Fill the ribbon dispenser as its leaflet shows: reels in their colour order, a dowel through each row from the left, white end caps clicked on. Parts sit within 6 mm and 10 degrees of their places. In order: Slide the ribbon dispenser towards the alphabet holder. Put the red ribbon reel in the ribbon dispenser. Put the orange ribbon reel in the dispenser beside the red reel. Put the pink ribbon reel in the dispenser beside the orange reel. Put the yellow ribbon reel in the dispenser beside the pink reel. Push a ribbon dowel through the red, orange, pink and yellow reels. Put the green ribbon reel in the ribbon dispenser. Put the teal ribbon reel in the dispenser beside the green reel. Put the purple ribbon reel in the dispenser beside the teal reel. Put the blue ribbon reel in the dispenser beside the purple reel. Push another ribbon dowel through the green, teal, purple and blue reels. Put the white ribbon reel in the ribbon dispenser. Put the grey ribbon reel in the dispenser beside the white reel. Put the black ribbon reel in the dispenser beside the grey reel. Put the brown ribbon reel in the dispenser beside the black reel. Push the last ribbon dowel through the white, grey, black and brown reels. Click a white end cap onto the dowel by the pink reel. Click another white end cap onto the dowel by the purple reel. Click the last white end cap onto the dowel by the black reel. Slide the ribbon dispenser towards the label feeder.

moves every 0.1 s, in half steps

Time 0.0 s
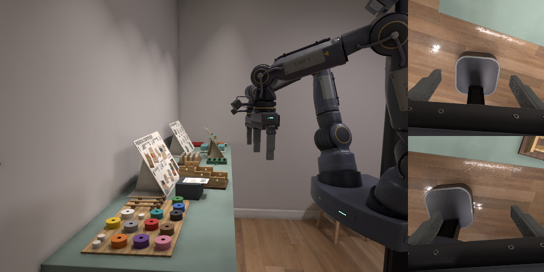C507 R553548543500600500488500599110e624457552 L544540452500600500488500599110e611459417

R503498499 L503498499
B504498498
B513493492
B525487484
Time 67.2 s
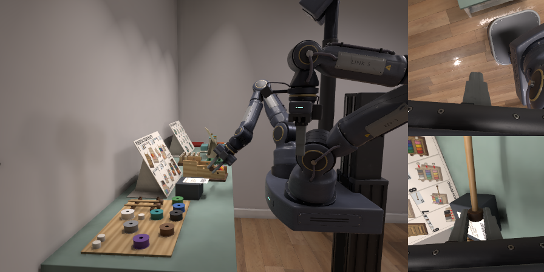C507 R506585575432573508567567469022e577488618 L558532413500600500543500590000e635487405

R498552530501516507500
R490540522
R490524513
R495510507
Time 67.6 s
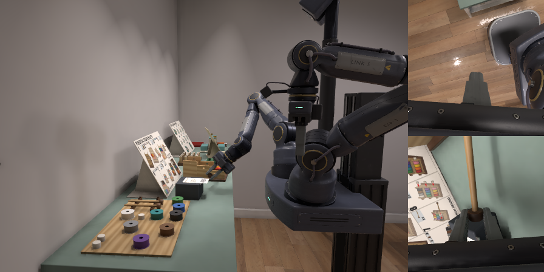C507 R505593580430570513563569465022e573501625 L558532414500600500543500590000e635487405

R500502500
hold
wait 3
R499498497500502500500
hold
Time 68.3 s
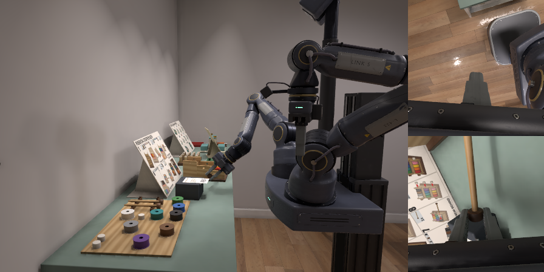C507 R505594580430570513563569464022e572501625 L558532414500600500543500590000e635487405

hold
hold
R501500507500498500500
R502502514
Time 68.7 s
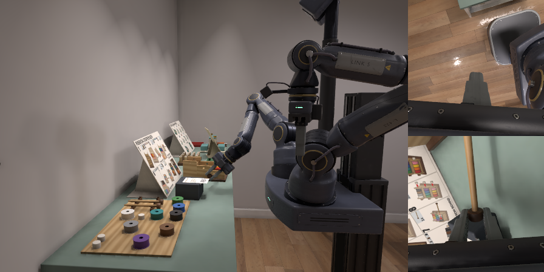C507 R504594581430570513563569464022e573501625 L558532413500600500543500590000e635487405

R503502517
R503502517
R507504514
R509506509
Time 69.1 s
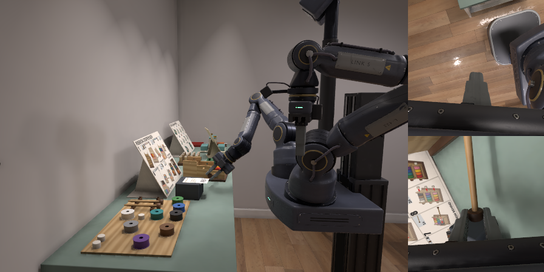C507 R505594584430570513563569465022e576500626 L558532413500600500543500590000e635487405

R508506508
R506504511
R508504512501498498500
R510506507505494498500
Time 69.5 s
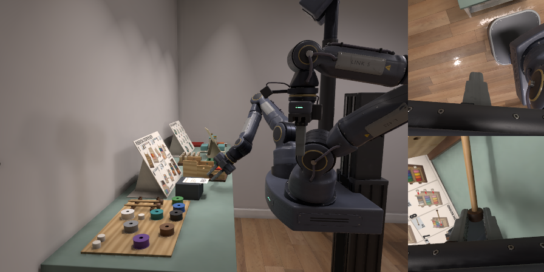C507 R507596586430571513564569466022e579500626 L558532414500600500543500590000e635487405

R516514503512486497500
R523522502519480497500
R520518504519482497500
R513510506514486498500
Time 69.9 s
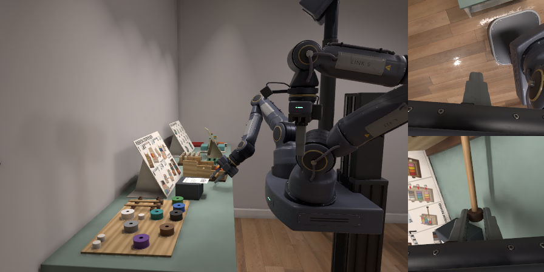C507 R511599587430571513568571482022e579502627 L558532414500600500543500590000e635487405

R507504503509492500500
hold
hold
hold
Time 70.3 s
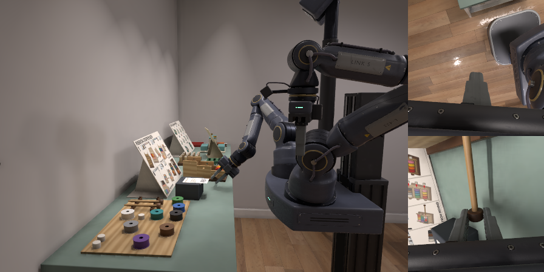C507 R512600588430570513569571487022e579503627 L558532414500600500543500590000e635487405

R502498514501500498500
R503498528
R506498542500500500500
R508498547
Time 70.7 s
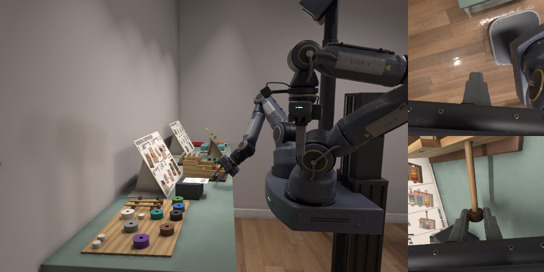C507 R513600594431571513570571487022e584500627 L558532414500600500543500590000e635487405

R510498551
R510500551
R508500552
R509498550
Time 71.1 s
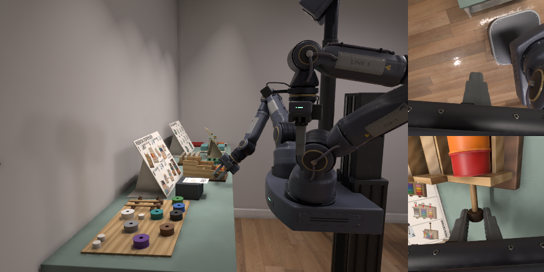C507 R515600606431571513570571487022e593496626 L558532414500600500543500590000e635487405

R509498543
R508498532
R503500517
hold
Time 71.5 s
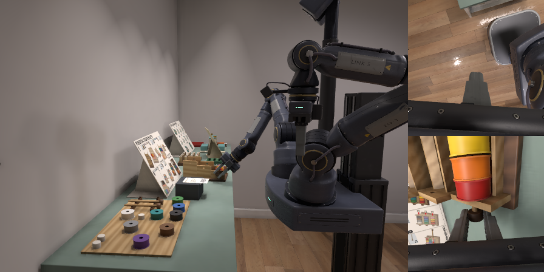C507 R516600611431571513570571487022e598496625 L559532414500600500543500590000e635487405

hold
hold
R500498500500498500500
R500500500502492501500
R502500501500492500500
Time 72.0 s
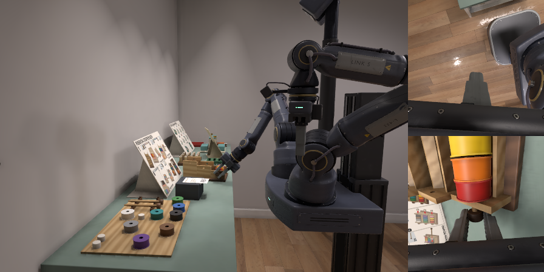C507 R516600611430571511570571489022e599496626 L558532414500600500543500590000e635487405

R502498501495500502500
R499498502490508502500
R499500502491510500500
R501500503
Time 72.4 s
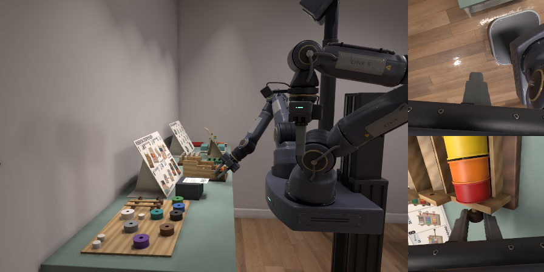C507 R516600612430571510569571483022e601497626 L558532413500600500543500590000e635487405

R501500503505502498500
R501500503514500498500
R501500503516498498500
R501498503512500499500
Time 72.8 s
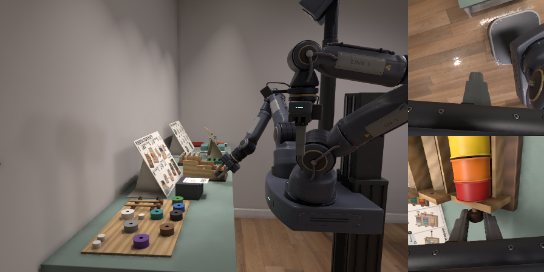C507 R516600612431571515570571489022e597496625 L558532413500600500543500590000e635487405

R499498502502506501500
R499498502495508502500
R501500503490510502500
R500500500493504501500
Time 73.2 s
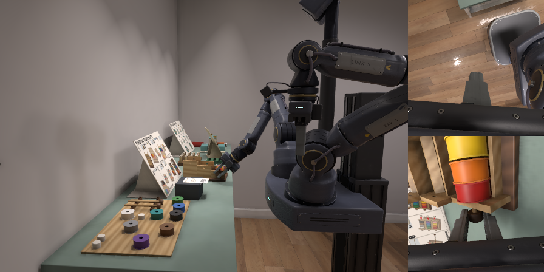C507 R516600612431570517568571483022e597496626 L558532414500600500543500590000e635487405

R501500498498494499500
R501500498500490500500
R500498500500494500500
hold
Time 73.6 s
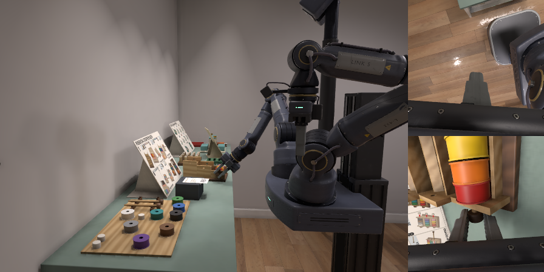C507 R516600612431571513569571485022e598496626 L559532414500600500543500590000e635487405

R500498500
hold
hold
R501500507
R502500514502498501514
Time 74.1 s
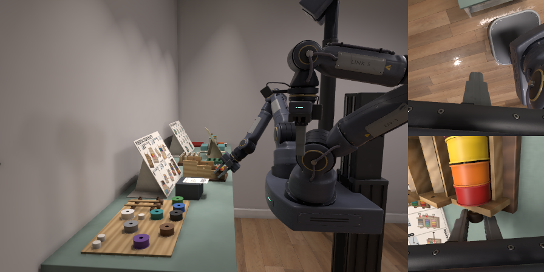C507 R516600613430571513569571486022e599496626 L558532414500600500543500590000e635487405

hold
R500498504
hold
hold
hold
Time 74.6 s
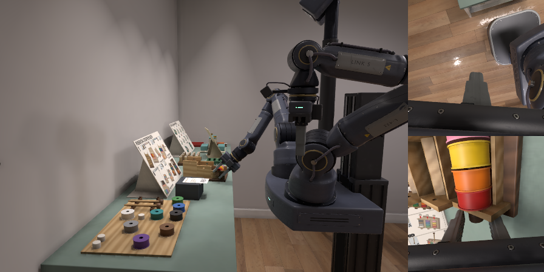C507 R516600615430570513569571486036e600496626 L558532414500600500543500590000e635487405

R502492481
R505482459501498498500
R512466438506494492500
R516452424510488487521
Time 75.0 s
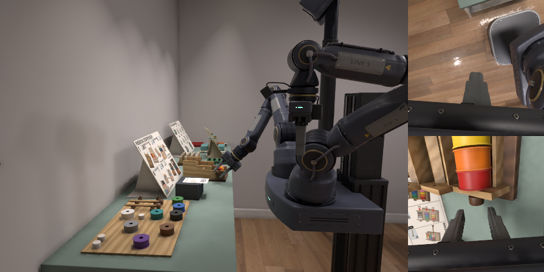C507 R518596607432572513571569489036e596490622 L559532414500600500543500590000e635487405

R513440422514484482500
R504436432519484478500
R495440441518486479500e473412394
R489448447516488483500e489440416
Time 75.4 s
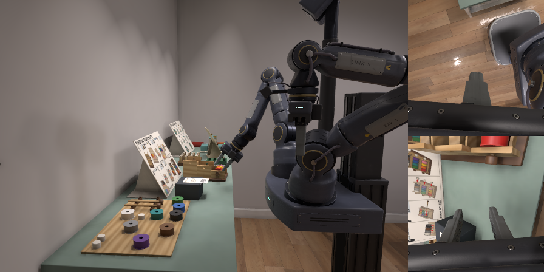C507 R518583591441580515581559506049e587468601 L558532413500600500543500590000e635487405

R489458451514488484500
R489460436515488485500
R496466411520488485500
R504476392523486482500
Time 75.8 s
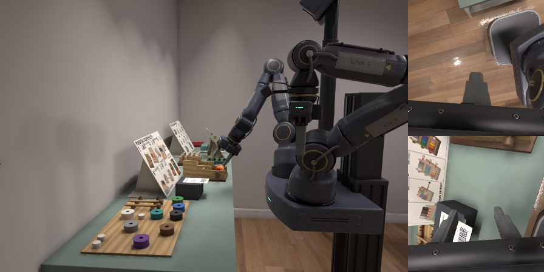C507 R516574577449583521586547520057e584462589 L559532413500600500543500590000e635487405

R500490391525486478500
R492502396529486478500e363538489
R465514401530486481500e336554465
R435522410531488485500e338560430
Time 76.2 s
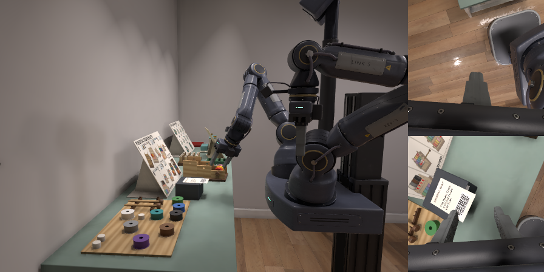C507 R513574554459585534588527538057e557469585 L558532413500600500543500590000e635487405

R416530417529490489500
R412536422528490491500
R410540427525492493500
R406540430524492495500
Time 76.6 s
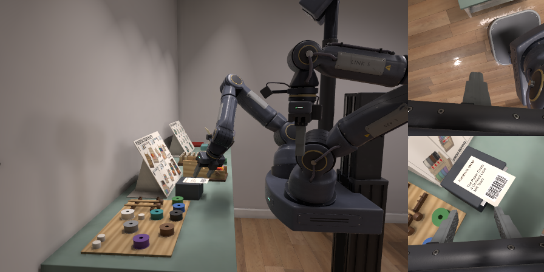C507 R494582536464579549587510548057e530484565 L558532413500600500543500590000e635487405

R413538440523494497500
R422534448520496500500
R440526462513496501500
R457520474508496501500
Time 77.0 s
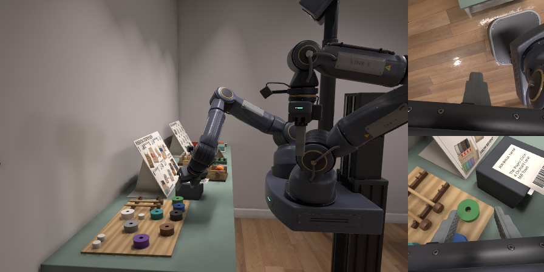C507 R477590524464572559586500552057e520498547 L558532413500600500543500590000e635487405

R476508489504498502500
R492502499
hold
hold
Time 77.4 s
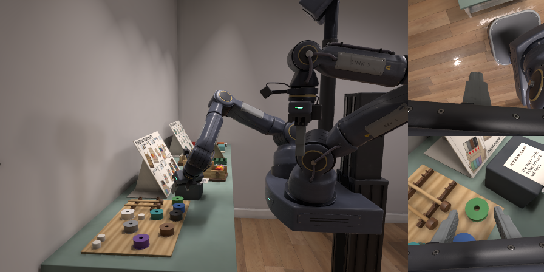C507 R474591523464571560585499552057e519501544 L558532413500600500543500590000e635487405

hold
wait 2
R502498505
hold
hold
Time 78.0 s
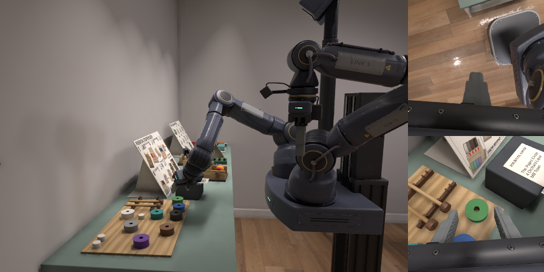C507 R474591523463571560585500552057e519501545 L558532413500600500543500590000e635487405

hold
R499512506
R497528512
R494540515499500502500
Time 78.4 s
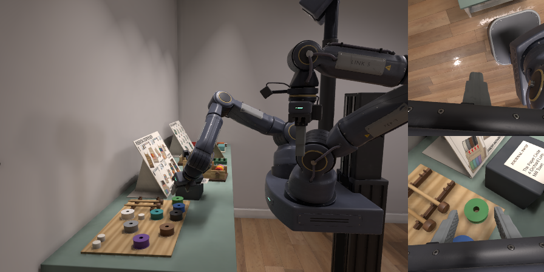C507 R473594524463571560585500552057e518502545 L558532413500600500543500590000e635487405

R493542516
R494538515
R494530513
R497526512
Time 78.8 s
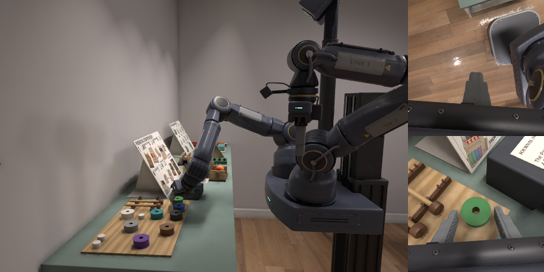C507 R472602527463571560585500552057e516508545 L558532413500600500543500590000e635487405

R499522508
R499512506
hold
hold
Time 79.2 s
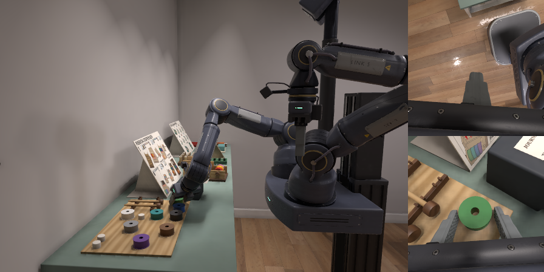C507 R471605528463571560585500552057e515510545 L558532413500600500543500590000e635487405

R502498501500500500460
R502500501500500500460
R502500501500500500460
hold
hold
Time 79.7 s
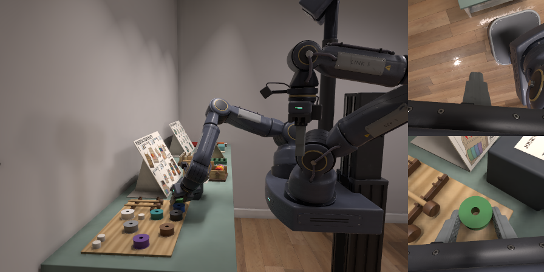C507 R471606528463571560585500552049e515510545 L558532413500600500543500590000e635487405

R501498503500500500460
R501498503500500500490
R502498501500500500490
R502498501499500502490
hold
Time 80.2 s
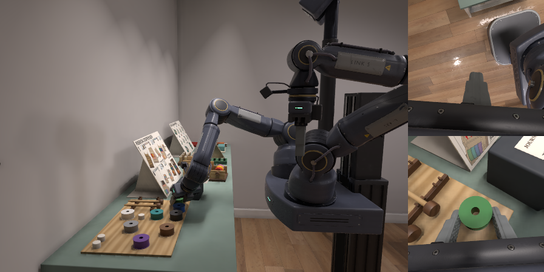C507 R471606528463571560585501552049e515510545 L558532413500600500543500590000e635487405

hold
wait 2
R504480502
R503458503e507478514
R508432508499502497500
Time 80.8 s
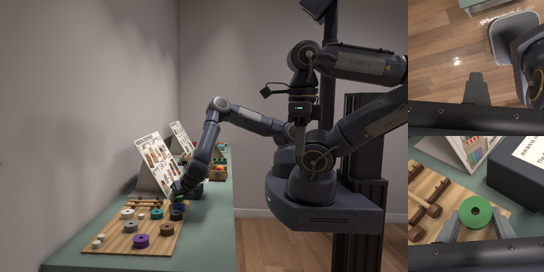C507 R471601528463571560585501552049e516507546 L558532413500600500543500590000e635487405

R512414516495502496500
R522402534485504494500
R534402552478508490500
R541406566473510486500
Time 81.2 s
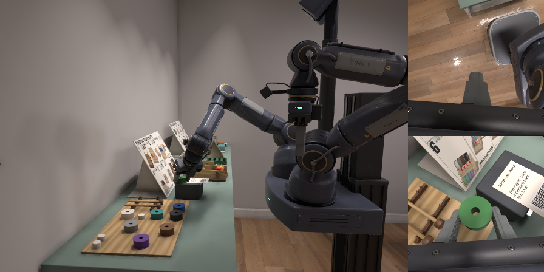C507 R475581535468578554587502550049e524491560 L558532413500600500543500590000e635487405

R545414572469512486500
R546418573468512488500
R546418573468512488500
R546424579464512488500
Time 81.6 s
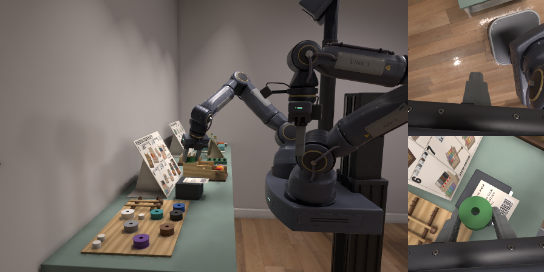C507 R485563550479591536591505542049e544476582 L558532413500600500543500590000e635487405

R543434585462514487500
R541448595457516488500
R536466601452518490500
R532488606451518492500
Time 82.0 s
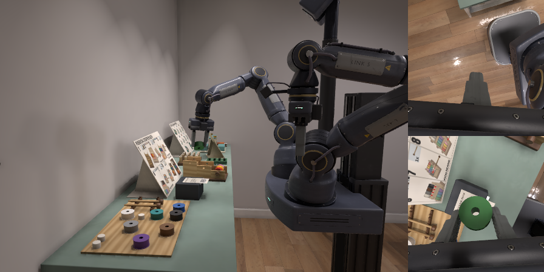C507 R494552570489599507595508529049e569470596 L558532413500600500543500590000e635487405

R524504609450518493500e561514551
R518522608451520496500e540536564
R514534607453520497500e530566585
R513544604452520499500e528600604
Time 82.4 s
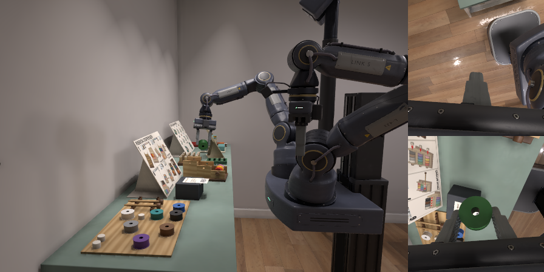C507 R499556593491596472599513511049e579478610 L558532413500600500543500590000e635487405

R509552598454518499500e529628607
R507558597458518501500e529650598
R505560592460518502500e524656579
R504554576466516502500e514640552
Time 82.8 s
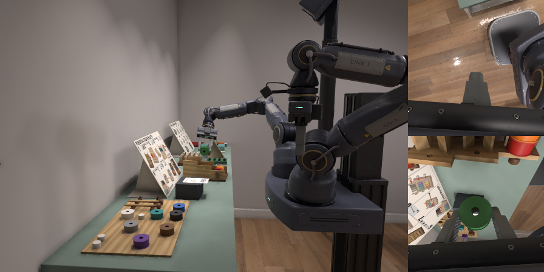C507 R500568615484581444599515492049e585508631 L558532414500600500543500590000e635487405

R500546559473514501500e504612530
R498534543482510501500e495578515
R500522529488506501500
R501512512
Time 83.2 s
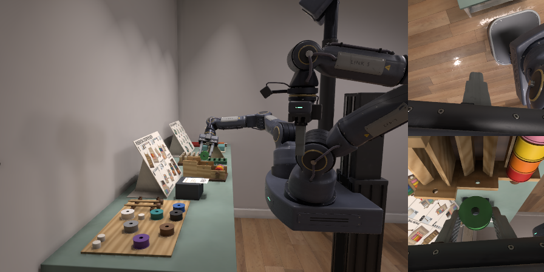C507 R500576625478571433597514482049e586527635 L558532414500600500543500590000e635487405

hold
R499498497500500500500
hold
hold
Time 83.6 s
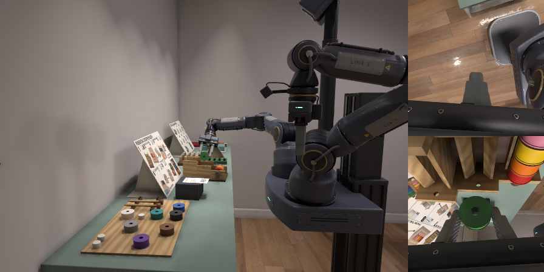C507 R500576626477570433597514482049e585527635 L558532414500600500543500590000e635487405

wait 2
R502498496
hold
R500498496
hold
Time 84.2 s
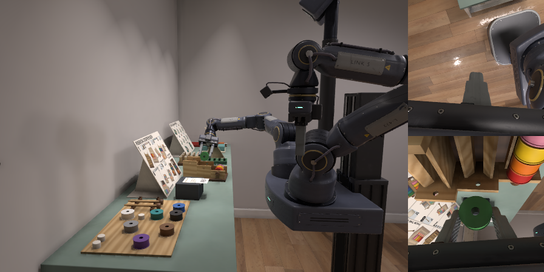C507 R500576625477570433597514482049e585527635 L558532414500600500543500590000e635487405

R501498498
hold
R502504501
R499518502
R499532502
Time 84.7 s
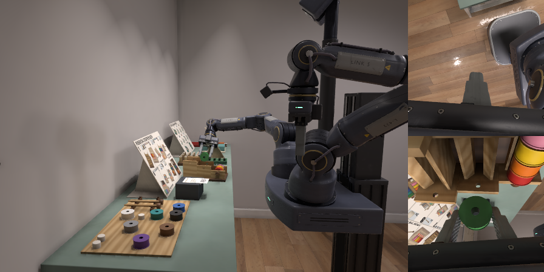C507 R500578625477570432597514482049e585528635 L558532414500600500543500590000e635487405

R499544502
R500546500
R501544498
R501536498
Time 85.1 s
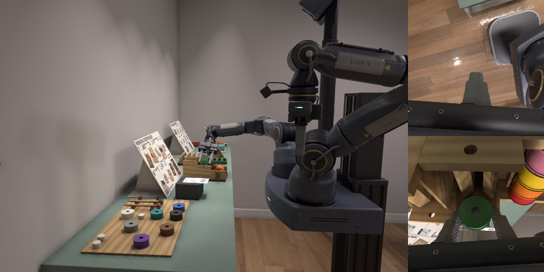C507 R500588626477570432597514482049e584534635 L558532414500600500543500590000e635487405

R501526498
R502516496500500500510
R501506498500500500507
R501500498
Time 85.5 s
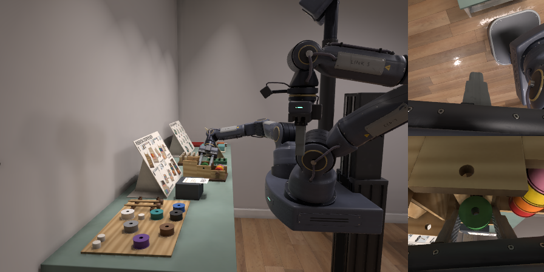C507 R500592625477570432597514482049e584536635 L558532414500600500543500590000e635487405

hold
hold
hold
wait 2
R502480501
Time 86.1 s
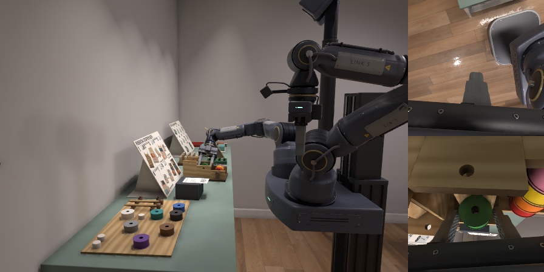C507 R500592625477570432597514482056e584536635 L558532414500600500543500590000e635487405

R505458502
R509430500
R507412490504498500500
R494426454516488498500
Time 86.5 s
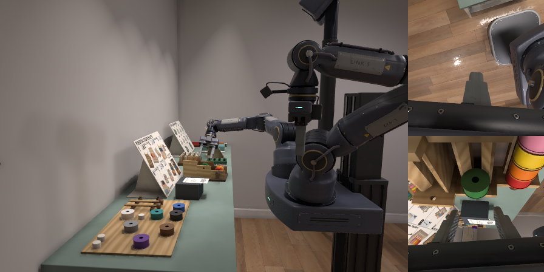C507 R501576624478572434598514484056e586528635 L558532414500600500543500590000e635487405

R480456412528478497500
R470486390536474498500
R468506385538474499500
R468514385537474501500
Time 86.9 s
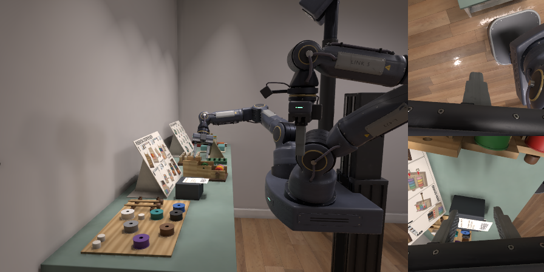C507 R494575601491588453599514507056e579516632 L558532414500600500543500590000e635487405

R469514388536474503500
R467514387537474505500
R468514390536476507500
R468514390535476509500
